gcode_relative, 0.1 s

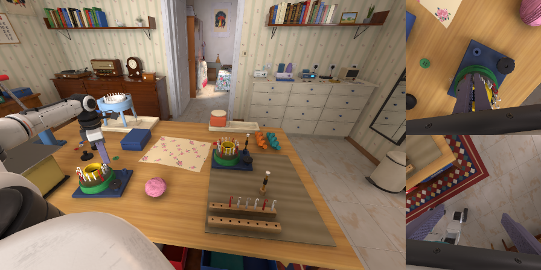R 432 -250 384, 0 0 -100, 0 -100 0, 128. L 209 740 115, 0 0 -100, -17 -99 0, 6. Base. Head 46 32. Camera 133 64 572, 59 61 -52, 72 -70 0

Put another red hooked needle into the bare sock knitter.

T2 G91 G1 X3.1 Y-6.3 Z10.9 A0.0 B0.0 C0.0 S7.8
